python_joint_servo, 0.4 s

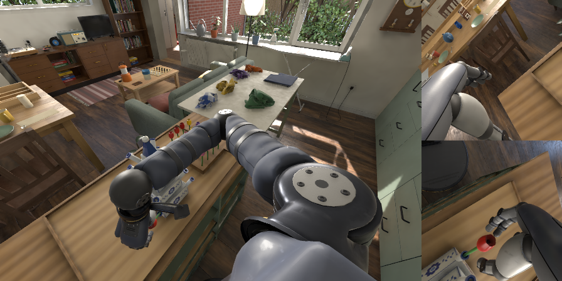R joints 72 31 -85 131 68 -88 -25, 356 -67 212, 42 -36 -83, -37 77 -52, 44, tips 15 18 125, 24 76 125, 6 76 126, -10 42 59, -22 41 54. L joints 81 58 -47 109 69 -98 41, 534 295 454, 0 0 -100, -100 0 0, 96, tips 15 12 123, 21 -106 124, 4 -106 125, -13 -107 122, -28 -104 102. Torso joints 826. Base. Head -46 43. Camera 108 -60 703, 51 -52 -68, -72 -70 0
right.servo_j([1.259, 0.541, -1.475, 2.285, 1.181, -1.530, -0.436])
right.gripper.move(0.044)
right.move_thumb(0.015, 0.018, 0.125)
right.move_index(0.024, 0.076, 0.125)
right.move_middle(0.006, 0.076, 0.126)
right.move_ring(-0.010, 0.042, 0.059)
right.move_little(-0.022, 0.041, 0.054)
left.servo_j([1.415, 1.014, -0.826, 1.908, 1.208, -1.717, 0.713])
left.gripper.move(0.096)
left.move_thumb(0.015, 0.012, 0.123)
left.move_index(0.021, -0.106, 0.124)
left.move_middle(0.004, -0.106, 0.125)
left.move_ring(-0.013, -0.107, 0.122)
left.move_little(-0.028, -0.104, 0.102)
torso.move(0.826)
base.move(0.000, 0.000, 0.000)
head.move(-0.800, 0.751)

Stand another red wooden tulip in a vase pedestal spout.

right.servo_j([1.337, 0.594, -1.315, 2.383, 1.348, -1.591, -0.259])
right.gripper.move(0.046)
right.move_thumb(0.015, 0.016, 0.124)
right.move_index(0.024, 0.078, 0.125)
right.move_middle(0.007, 0.078, 0.126)
right.move_ring(-0.010, 0.041, 0.064)
right.move_little(-0.022, 0.040, 0.058)
left.servo_j([1.417, 1.010, -0.828, 1.909, 1.206, -1.720, 0.717])
head.move(-0.798, 0.751)
